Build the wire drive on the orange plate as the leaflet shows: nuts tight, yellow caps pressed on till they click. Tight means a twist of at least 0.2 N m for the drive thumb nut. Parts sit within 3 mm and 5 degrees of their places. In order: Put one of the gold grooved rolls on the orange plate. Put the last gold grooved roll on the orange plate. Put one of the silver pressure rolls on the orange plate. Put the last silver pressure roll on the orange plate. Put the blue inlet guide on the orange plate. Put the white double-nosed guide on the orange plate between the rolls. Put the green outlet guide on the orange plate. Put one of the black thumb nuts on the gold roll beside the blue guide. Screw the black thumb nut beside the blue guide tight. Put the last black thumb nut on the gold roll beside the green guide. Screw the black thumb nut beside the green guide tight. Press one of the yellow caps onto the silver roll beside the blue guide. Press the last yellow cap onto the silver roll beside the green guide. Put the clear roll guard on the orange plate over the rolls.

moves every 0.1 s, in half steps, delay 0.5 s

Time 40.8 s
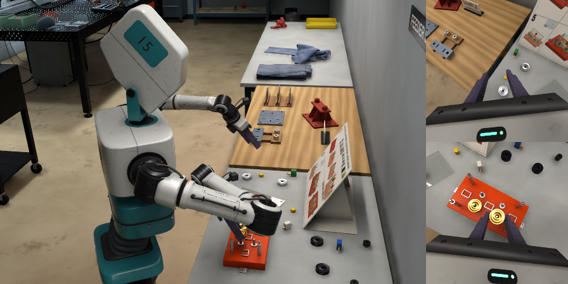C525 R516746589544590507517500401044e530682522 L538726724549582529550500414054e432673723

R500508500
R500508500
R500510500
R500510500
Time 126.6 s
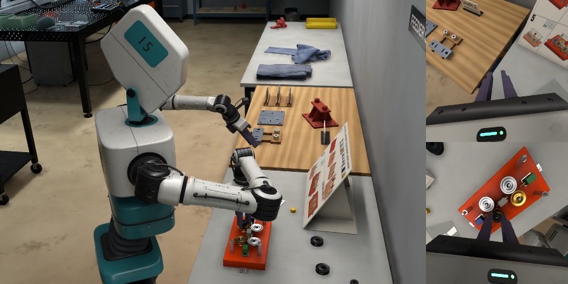C525 R521748608500600500414500449034e531679534 L538726723550582528550499413025e431673723

R500500500500398500500
R500500500500396500500
R500500500500394500500e504480502
R500500500501396502500
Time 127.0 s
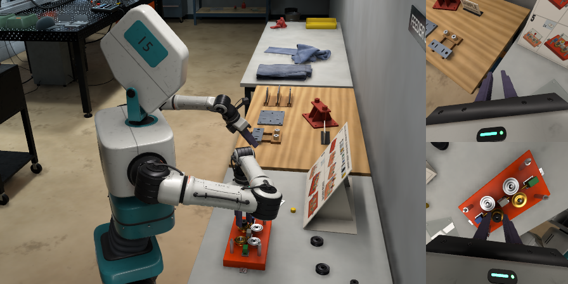C525 R521749608500600499429499430034e531678534 L538726723550582528550499413025e431673723

R500500500501396502500
R500500500500396500500
R500500500500396500500
R500500500500396500500
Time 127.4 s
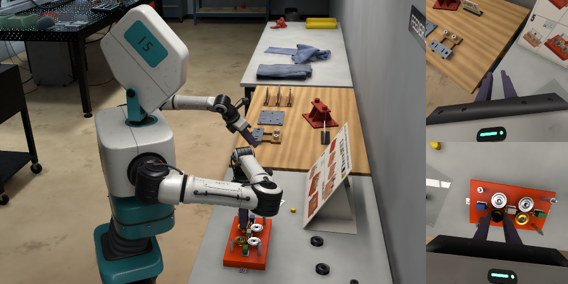C525 R521749608500600499501499400034e532675535 L538726723550582528550499413025e431674723

R500500500501394502500
R500500500501394502500
R500500500500396500500
R500500500500396500500
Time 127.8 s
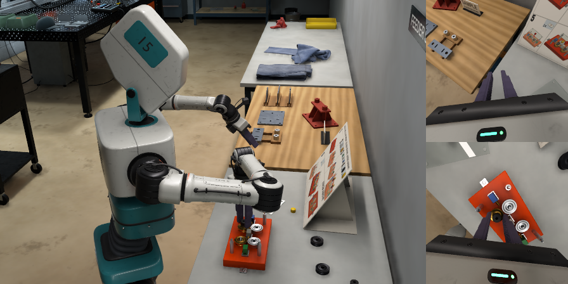C525 R520749608500600499573500432034e532673535 L538726723550582528550499413025e431674723

R500500500500396500500
R500500500500396500500
R500500500500396500500
R500500500500396500500e501486504
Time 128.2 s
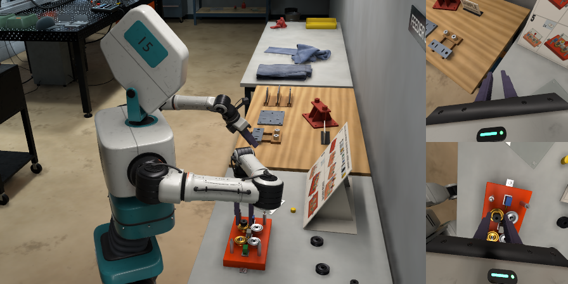C525 R521749608500600500600500506034e533671535 L538726723550582528550499413025e431674723

R500500500498396501500
R499500498498394501500
R500500500501394502500
R500500500500396500500
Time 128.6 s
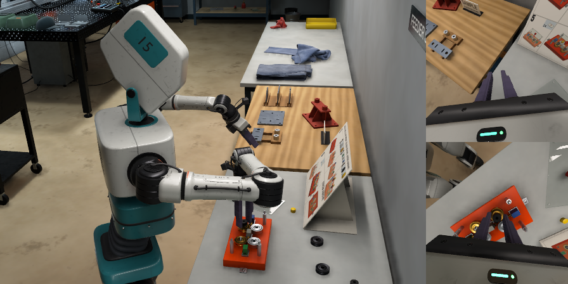C525 R521749608500600500557500582034e533669535 L538726723550582528550499413025e431674723

R500500500500396500500
R498500501500396500500
R500500500500396500500
R500500500500396500500
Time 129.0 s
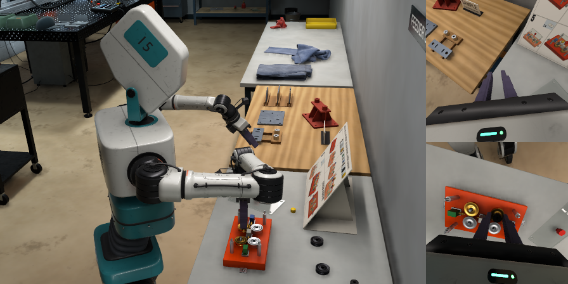C525 R520749608500600500489500599034e533667535 L538726723550582528550499413025e431673723

R500500500500396500500
R500500500500418500500
R500500500500462500500
hold
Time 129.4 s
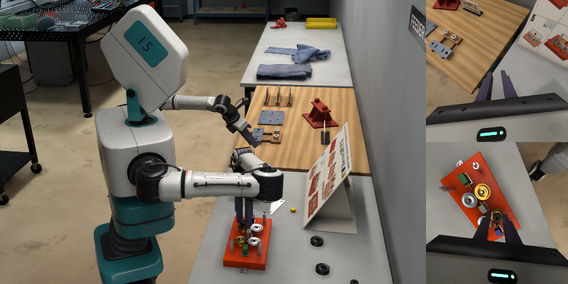C525 R520749608500600500421500561034e533666536 L538726723550582528550499413025e431673723

hold
hold
hold
hold
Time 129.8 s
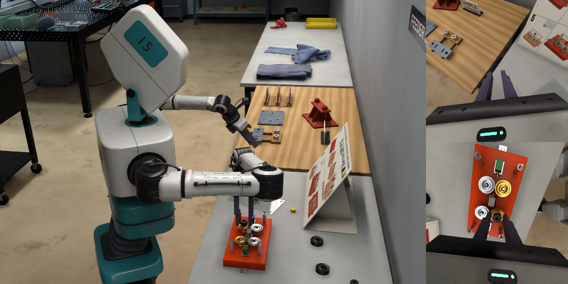C525 R520749608500600500400500509034e533665536 L538726723550582528550499413025e431673723

hold
R500502500
hold
R500500500
hold
R500500500500500500466
R500500500
hold
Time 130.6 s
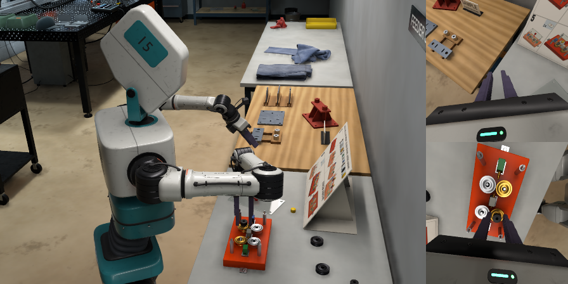C525 R520749608500600500400500509034e533665536 L538726723550582528550499413025e431673723

hold
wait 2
R500500500500524500500
R500500500500566500500e500500503
R500500500500594500500
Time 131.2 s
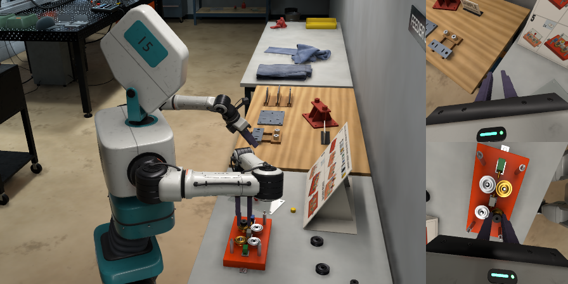C525 R520749608500600500400500509024e533665536 L538726723550582528550499413025e431673723

R500500500500604500500
R500500500500606500500
R500500500500604500500
R502500499500604500500
R502500499500604500500e500500500
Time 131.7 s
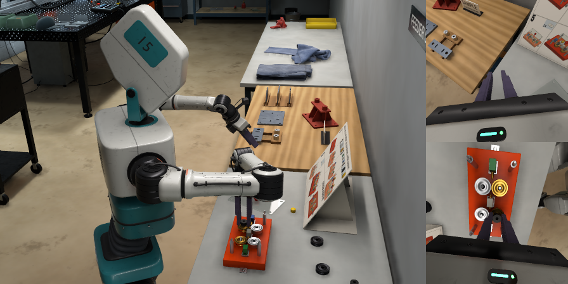C525 R520749608500600500409500541024e533665536 L538726723550582528550499413025e431673723

R502500499500604500500
R502500499500606500500
R502500499499606498500
R502500499499604498500
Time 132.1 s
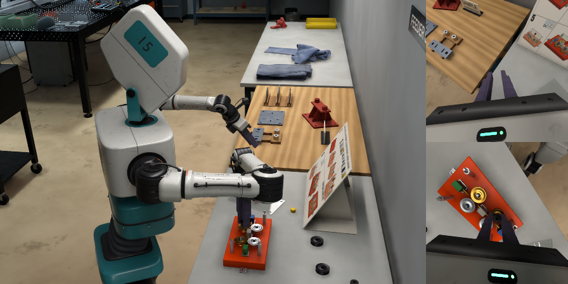C525 R520749608500600500476500597024e533667535 L538726723550582528550499413025e431673723

R502498499500604500500
R502498499500606500500
R502498499499606498500
R502498499500604500500
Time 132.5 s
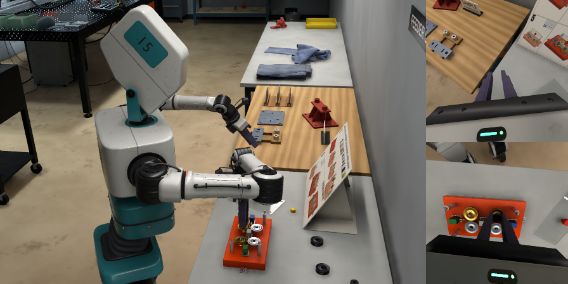C525 R520749608500600500546500589024e533668535 L538726723550582528550499413025e431674723

R500498497500604500500
R500498497499604498500e500500500
R500498497499604498500
R499498498499604498500
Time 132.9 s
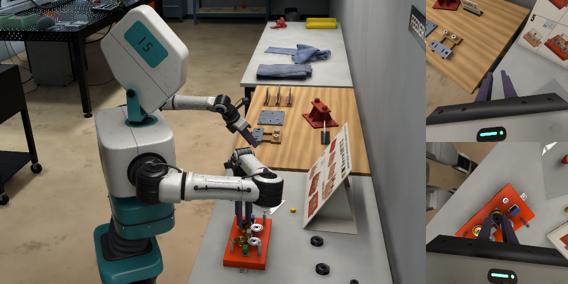C525 R520749608500600500596500528024e533671535 L538726723550582528550499413025e431674723

R499498498499606498500
R499498498498606501500
R499498498498604501500
R499498498500604500500
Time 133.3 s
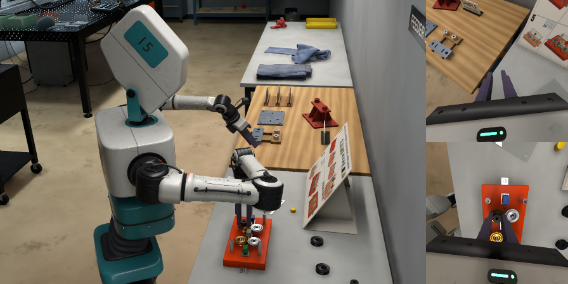C525 R520749608500600500587500451024e532672534 L538726723550582528550499413025e431674723

R499498498499604498500
R499498498498604501500
R500498500500604500500
R500498500500604500500
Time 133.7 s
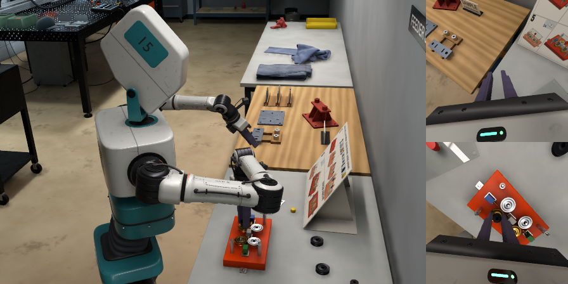C525 R521749608500600500514500401024e532675534 L538726723550582528550499413025e431674723

R500498500500582500500e498504501
R500498500500538500500
hold
hold
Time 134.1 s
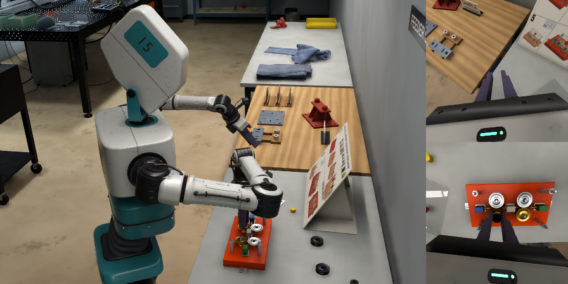C525 R521749608500600500446500416024e531679534 L538726723550582528550499413025e431674723

hold
hold
hold
R500496500
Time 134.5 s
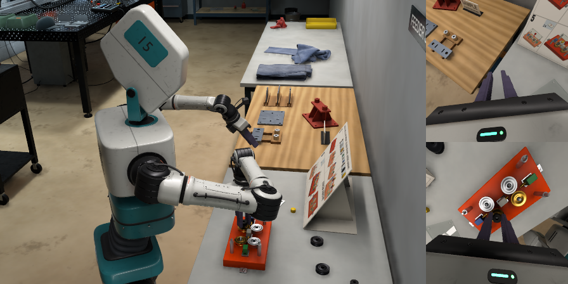C525 R520749608500600500414500449024e531679534 L538726723550582528550499413025e431673723

hold
hold
R500496500500500500514
R500496500500500500510
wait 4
R500500500498476501500
R500500500498434501500
R500500500500406500500
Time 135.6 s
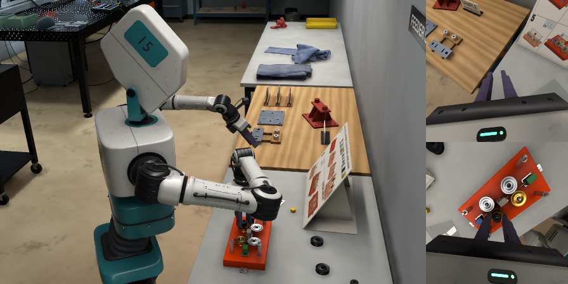C525 R521749608500600500414500449034e531679534 L538726723550582528550499413025e431673723

R500500500500396500500
R500500500500396500500
R500500500500396500500
R500500500500396500500
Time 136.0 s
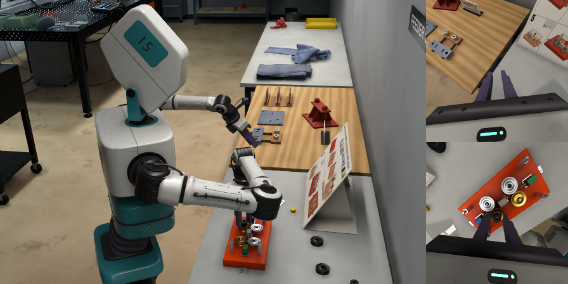C525 R521749608500600500423499436034e531678534 L538726723550582528550499413025e431673723

R500500500501396502500
R500500500501394502500
R500500500500394500500
R500500500500396500500e502484503
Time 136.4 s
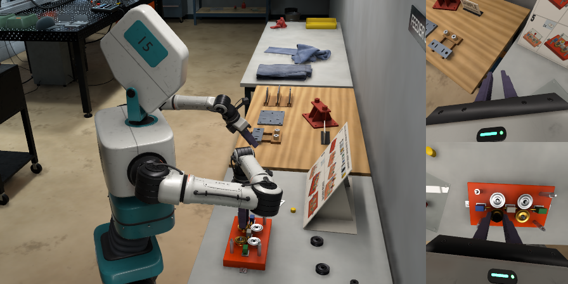C525 R521749608500600499501499400034e532676535 L538726723550582528550499413025e431673723

R500500500500396500500
R500500500500396500500
R500500500501396502500
R500500500500396503500
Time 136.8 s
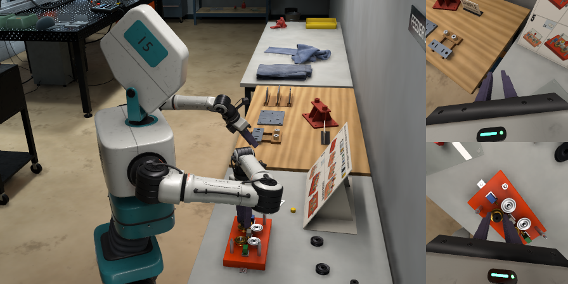C525 R521749608500600500566500425034e532673535 L538726723550582528550499413025e431673723

R499500498500396500500
R500500500500396500500
R500500500500396500500
R500500500500396500500
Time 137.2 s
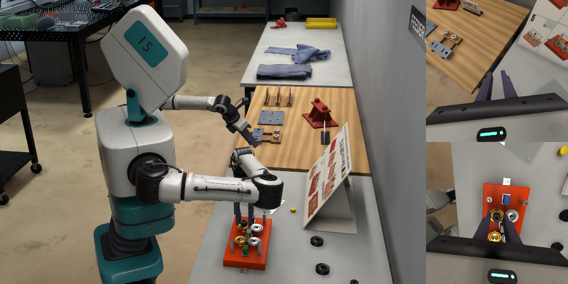C525 R521749608500600500600500496034e533671535 L538726723550582528550499413025e431674723

R500500500500396500500
R500500500498394501500
R500500500498394501500
R500500500500396500500e501484502
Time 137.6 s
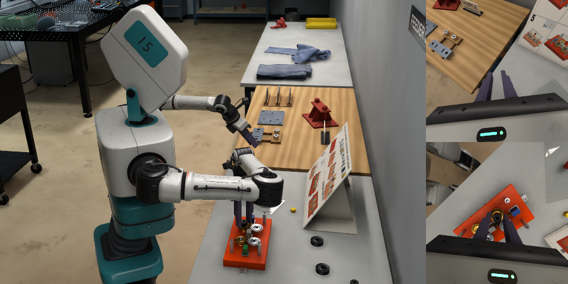C525 R521749608500600500572500569034e533669535 L538726723550582528550499413025e431674723

R500500500500396500500
R500500500500396500500
R500500500501396502500
R500500500498396501500
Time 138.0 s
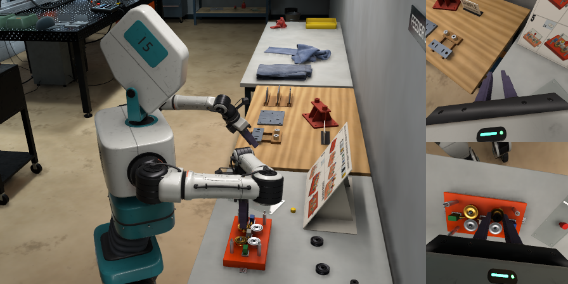C525 R520749608500600499499501600034e533668536 L538726723550582528550499413025e431674723

R500500500500396500500
R500500500500420500500
R500500500500462500500
hold
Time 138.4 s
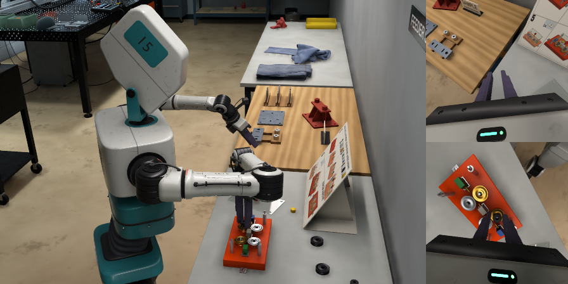C525 R520749608500600500421500561034e533665536 L538726723550582528550499413025e431674723

hold
hold
hold
R500502500
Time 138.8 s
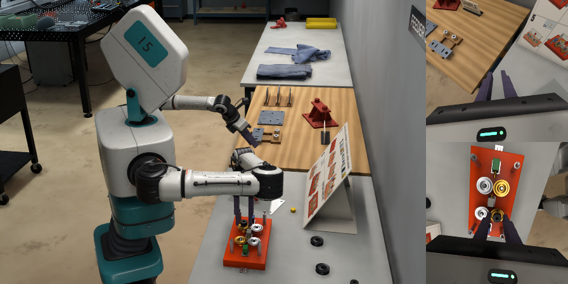C525 R520749608500600500400500509034e533665536 L538726723550582528550499413025e431674723

hold
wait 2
R500502500500500500466
hold
hold
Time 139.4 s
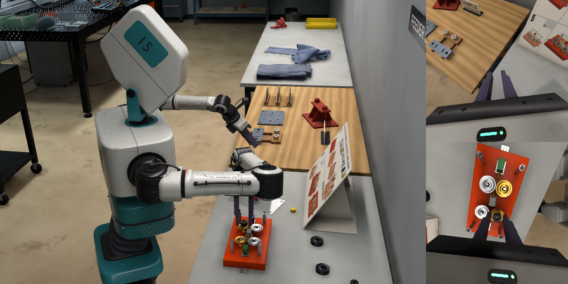C525 R520749608500600500400500509034e533665536 L538726723550582528550499413025e431674723

hold
hold
hold
R500498500500524500500
R500498500500566500500
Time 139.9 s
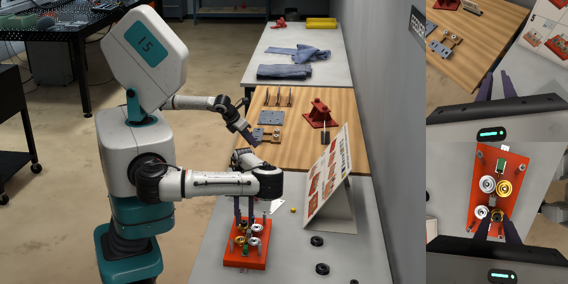C525 R520749608500600500400500509028e533665536 L538726723550582528550499413025e431674723

R500498500500596500500
R500498500500604500500
R500498500500604500500
R500498500499604498500e500502500
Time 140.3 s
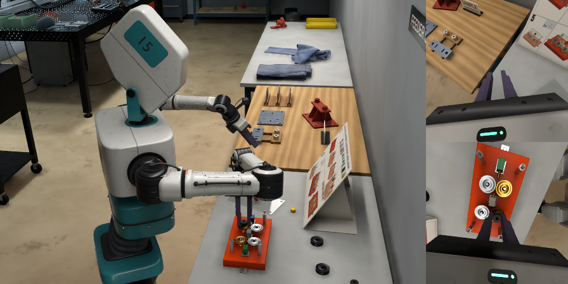C525 R520749608500600500401500516024e533665536 L538726723550582528550499413025e431674723

R500498500499604498500
R500498500500606500500
R502498499500606500500
R500498500499604498500
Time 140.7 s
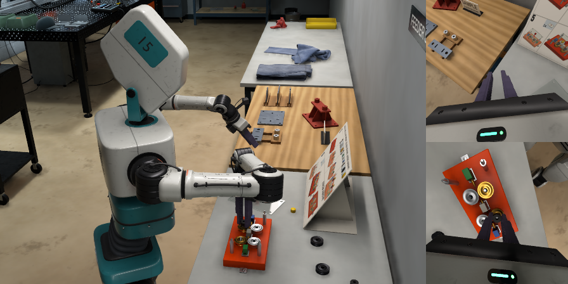C525 R520749608500600500440500580024e533667536 L538726723550582528550499413025e431674723

R500498500499604498500e500502500
R500498500500604500500
R500498500500604500500
R500498500500606500500
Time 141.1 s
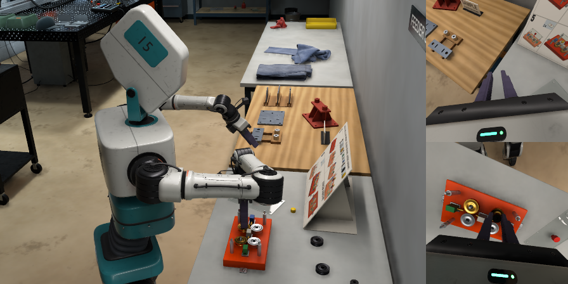C525 R520749608500600500527500596024e533668535 L538726723550582528550499413025e431673723

R500498500500606500500
R500498500500604500500e500502500
R500498500500604500500
R500498500500604500500
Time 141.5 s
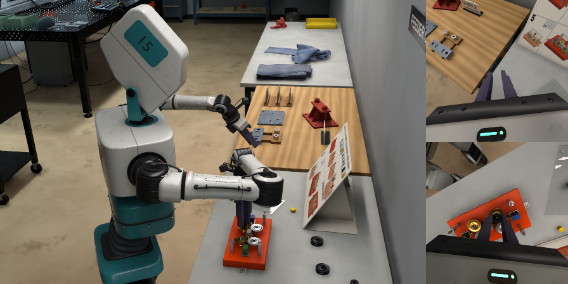C525 R520749608500600500583500556024e533670535 L538726723550582528550499413025e431673723

R500498500500604500500
R500498500500604500500
R500498500500606500500
R500498500500606500500
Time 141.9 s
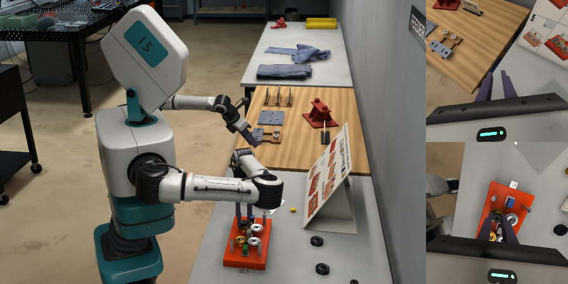C525 R520750608500600500598500478024e532672535 L538726723550582528550499413025e431674723

R500498500500604500500
R500498500500604500500
R500498500500604500500e498506501
R500496500500604500500
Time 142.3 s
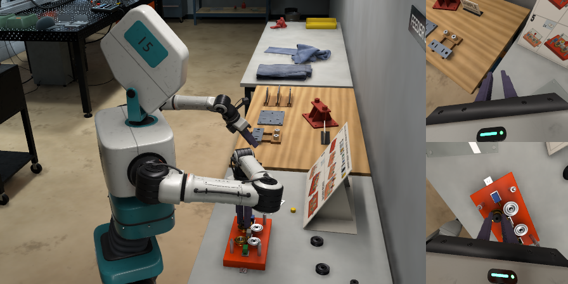C525 R520750608500600500543500410024e532674534 L538726723550582528550499413025e431674723

R500496500500606500500
R500496500500606500500
R500496500500580500500
R500496500500538500500
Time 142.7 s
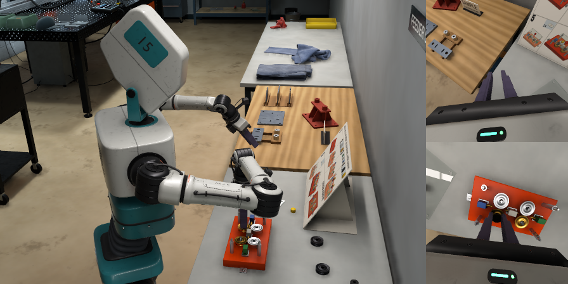C525 R520750608500600500474500403024e531677534 L538726723550582528550499413025e431674723

hold
hold
hold
hold
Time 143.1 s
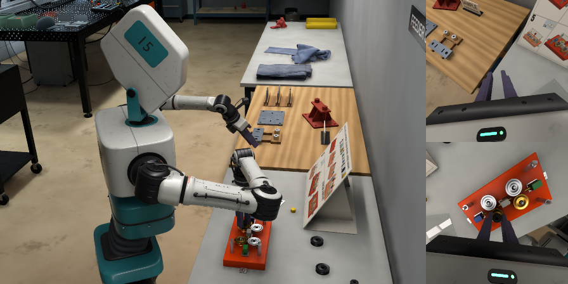C525 R520750608500600500416500446024e531680534 L538726723550582528550499413025e431674723

R500494500
R500492500
hold
hold
R500500500
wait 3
R500500500500500500514
R500500500500500500510
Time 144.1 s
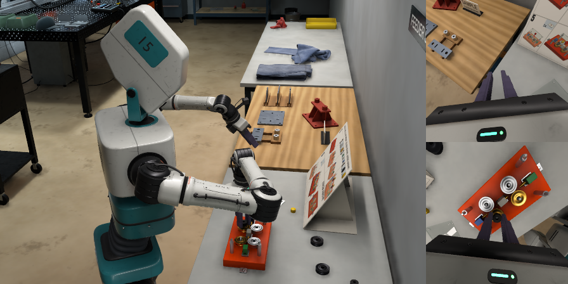C525 R520750608500600500414500449024e531680534 L538726723550582528550499413025e431673723

hold
hold
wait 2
R499498498500486500500
R499496498498446501500
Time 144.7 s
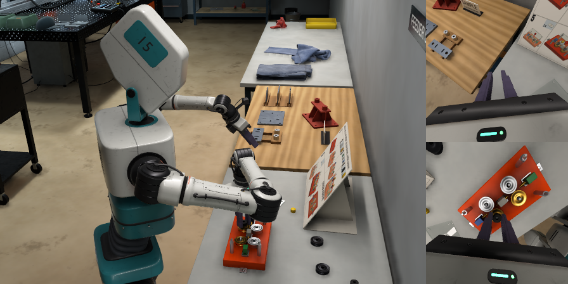C525 R520750608500600500414500449038e531680534 L538726723550582528550499413025e431674723

R500494500498412501500
R500496500500398500500
R500500500500396500500
R500500500500396500500
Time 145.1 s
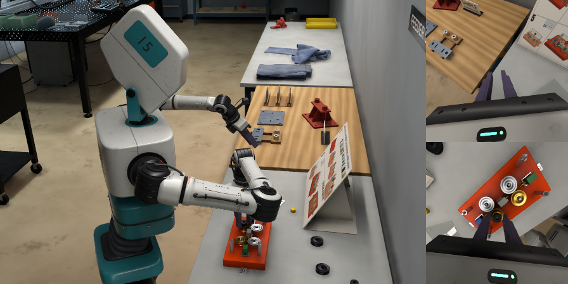C525 R520749608500600500416500446034e531680534 L538726723550582528550499413025e431674723

R500500500501396502500
R500500500501396502500
R502500499500396500500
R500500500500396500500
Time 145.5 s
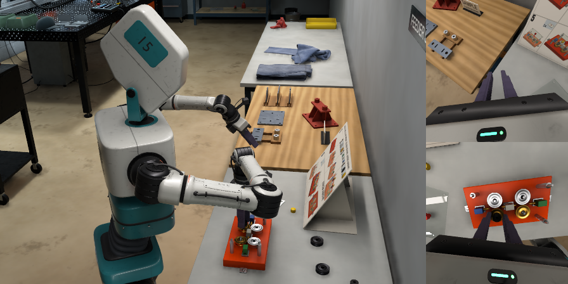C525 R520749608500600499484499401034e531677534 L538726723550582528550499413025e431674723

R500500500500396500500
R500500500501396502500
R500500500501396502500e503480500
R500500500500396500500
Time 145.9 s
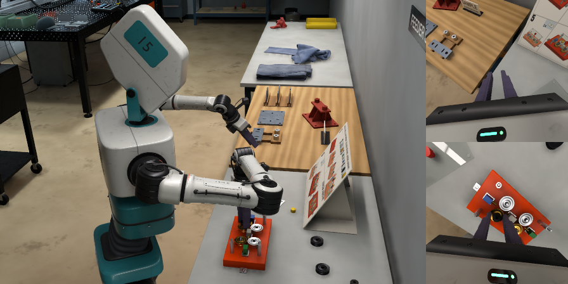C525 R521749608500600499552499415034e532675534 L538726723550582528550499413025e431674723

R498500501500396500500
R500500500500396500500
R500500500500396500500
R500500500500396500500
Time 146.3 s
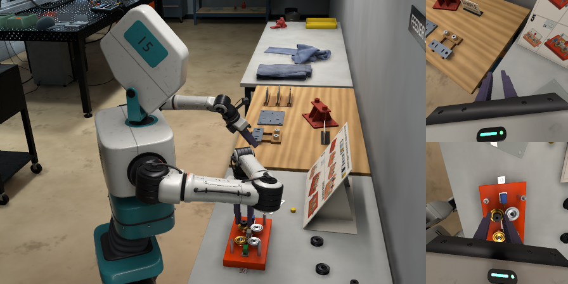C525 R521749608500600500598500478034e532671535 L538726723550582528550499413025e431674723

R500500500500396503500
R500500500498396501500
R500500500500396500500
R500500500500396500500
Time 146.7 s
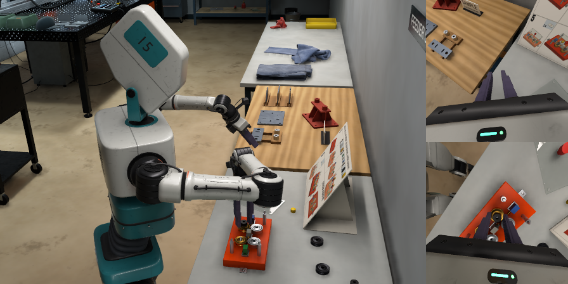C525 R520749608500600500583500555034e533669535 L538726723550582528550499413025e431674723

R500500500500396500500
R500500500500396500500
R500500500500410500500
R500500500498450501500
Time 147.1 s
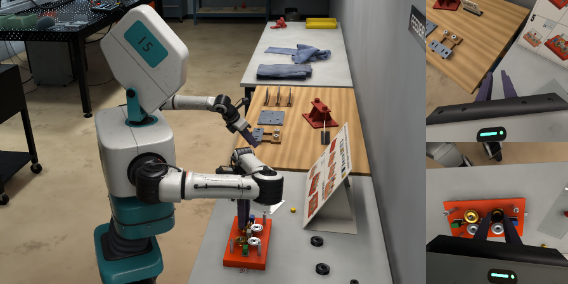C525 R520749608500600500518500598034e533668536 L538726723550582528550499413025e431674723

hold
R500500500500498500500
hold
hold
